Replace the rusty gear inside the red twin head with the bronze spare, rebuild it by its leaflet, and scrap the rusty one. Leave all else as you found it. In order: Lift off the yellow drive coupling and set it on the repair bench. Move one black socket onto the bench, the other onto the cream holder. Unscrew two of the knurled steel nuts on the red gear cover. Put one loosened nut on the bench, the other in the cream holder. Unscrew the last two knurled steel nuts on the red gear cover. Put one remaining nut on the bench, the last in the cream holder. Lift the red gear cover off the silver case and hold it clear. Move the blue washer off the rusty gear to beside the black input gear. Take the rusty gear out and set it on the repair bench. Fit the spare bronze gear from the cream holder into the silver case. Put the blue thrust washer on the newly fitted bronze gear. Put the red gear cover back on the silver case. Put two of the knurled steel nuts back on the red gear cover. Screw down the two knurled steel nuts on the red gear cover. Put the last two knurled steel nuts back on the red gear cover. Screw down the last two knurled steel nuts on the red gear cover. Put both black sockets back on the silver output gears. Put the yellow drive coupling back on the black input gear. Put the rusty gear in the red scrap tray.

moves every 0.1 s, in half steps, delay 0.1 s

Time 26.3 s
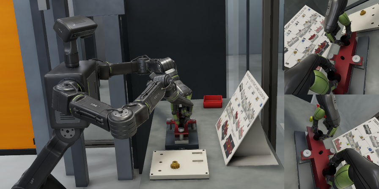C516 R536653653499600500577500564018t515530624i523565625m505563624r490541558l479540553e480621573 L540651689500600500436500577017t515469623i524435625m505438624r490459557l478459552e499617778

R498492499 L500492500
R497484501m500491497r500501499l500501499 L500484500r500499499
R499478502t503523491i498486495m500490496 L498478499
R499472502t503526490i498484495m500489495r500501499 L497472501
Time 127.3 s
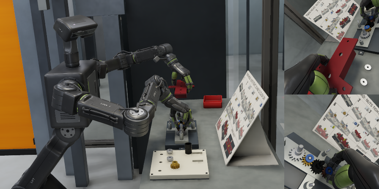C516 R537661662499600499600501491016t515531624i523564625m507561625r491540559l479539553e491627591 L547643748500600500422500562062t515490624i523408625m507417625r490457556l478458551e469614806

R494458501l500501499
R476444515501500498500i500495499m499496499r500501499l500501499e513470513
R459440530e518466524
R449460538e519460526
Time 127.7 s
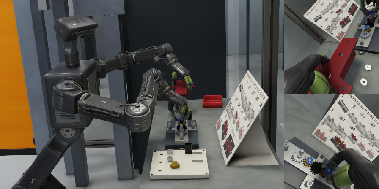C516 R534652664500600500600500491016t515532624i524564625m506561625r490541557l478541551e492623592 L547643748500600500422500562062t515490624i523408625m507417625r490457556l478458551e469614806

R449488538i499496499r500501499l500501499e516454520
R464508526t500507498i499497499m500497499e510464511
R480518513t500506498r500501500l500501500e505490508
R491524503t500505498m500498499r500500501l500500501e501508506
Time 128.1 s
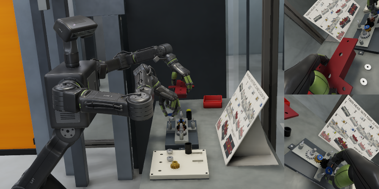C516 R525650671500600500600500491016t515532624i524564625m506561625r490542556l478542551e495615597 L547643749500600500422500562062t515490624i523408625m507417625r490457556l478458551e469614806

R497526498r500500502l501499502
R498522496t501508498i499496499m500496499
R497520498t501510498i499495499r499500500l501500500
R497520501t501511497m500495498r500501499
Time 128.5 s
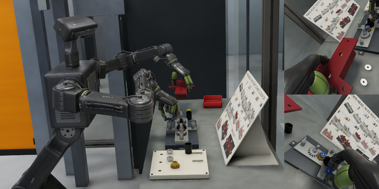C516 R525656671500600500600500491016t515532624i523564625m506561625r490542558l479541552e495617597 L547643748500600500422500562062t515490624i523408625m507417625r490457556l478458551e469614806

R498518499r500501498l500501499
R497510498t500509498
Rt500506499i500496499m500497499
Rt500502500i500499500m500499500r500500501
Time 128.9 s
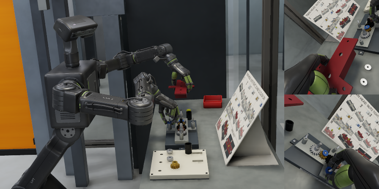C516 R525659672500600500600500491015t515532624i523564625m506561625r490543556l478542551e495619597 L547643748500600500422500562062t515490624i523408625m507417625r490457556l478458551e469614806

Rt500499500i500501500m500501500
Rt500497500i500504500m500503500
Rt500496500i500505500m500505500
Rt500494500i500506500m500508500r500499502l501498503
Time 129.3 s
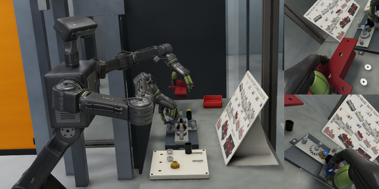C516 R525659672500600500600500491020t515529624i524566625m506563625r490543557l478542551e495619597 L547643748500600500422500562062t515490624i523408625m507417625r490457556l478458551e469614806

Ri500502500r500498506l501497504
Rr500499504l500499504
Rr499501504l500499502
Rr500500502l500500502
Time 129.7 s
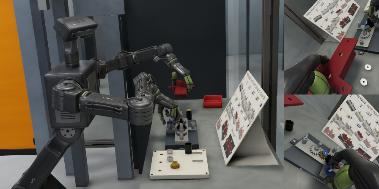C516 R525659672500600500600500491031t515524624i524570625m506570625r490541562l479540556e495619597 L547643748500600500422500562062t515490624i523408625m507417625r490457556l478458551e469614806

Rr500500502
Rl500500502
Rr500499501
Rr500499501l500500502
Rr500499501
R498496499r500499501
R498478499
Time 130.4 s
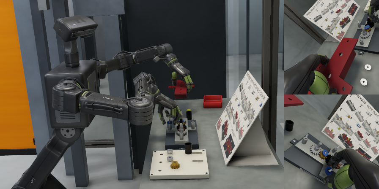C516 R525659672500600500600500491031t515524624i524570625m506570625r490541565l478539559e495619597 L547643748500600500422500562062t515490624i523408625m507417625r490457556l478458551e469614806

R499460497r500500501
R504450491
R514452483t500502500i500499500
R536470466t500501500m500499500
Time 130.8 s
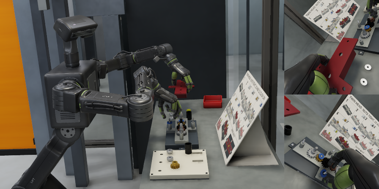C516 R526651671500600500600500491031t515524624i524569625m506570625r490540566l478539559e495616597 L547643748500600500422500562062t515490624i523408625m507417625r490457556l478458551e469614806

R554496454e486494467
R547528457e485512469
R531552470501498498500e486526477
R514552485
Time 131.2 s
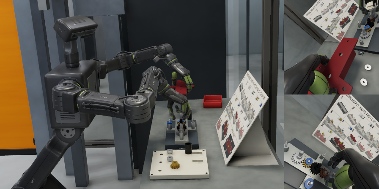C516 R537655662500600500600500491029t515525624i524569625m506569625r490540566l478539559e492617590 L547643748500600500422500562062t515490624i523408625m507417625r490457556l478458551e469614806

R503540495
R497528501 Lt503463492i501519500m498517496
R496520499
R497510498
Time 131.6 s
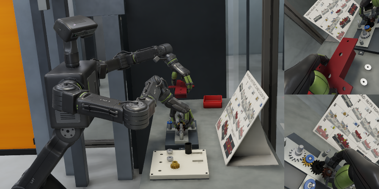C516 R537662662500600500600500492029t515525624i524569625m506569625r490540566l478539559e491620589 L547643748500600500422500562062t515490624i524408625m507418625r490457556l478458551e469614806

hold
hold
Rt500505500i500495500m500494500
Rm500490500
Rt500505500i500495500m500495500
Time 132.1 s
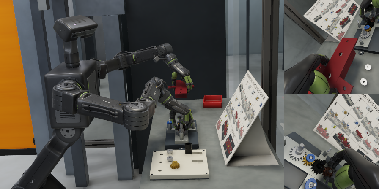C516 R537663662500600500600500492027t515526625i524568625m506568625r490540566l478539559e491621589 L547643748500600500422500562062t516490624i524408625m507418624r490457556l478458551e469614806

Rt499505500i500494500m500495500 Lt500463492
Rt499505500m501500500
Rt500502499i500499499m500499499
Rt500507497i499497498m500496498r500500499l501500499
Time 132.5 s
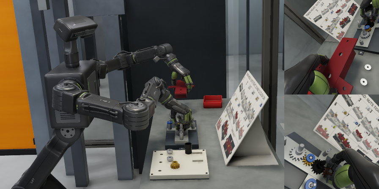C516 R537663662500600500600500492016t515530625i524561626m506562626r490540566l478539559e491621589 L547643748500600500422500562062t516490624i524408625m507418624r490457556l478458551e469614806

Rt501512496i499495498m499494498r500500497l501500497
Rt501510498i499495499m500495499
Rt500509498r500500497
Rt501511497m500495498r500500497l500500498
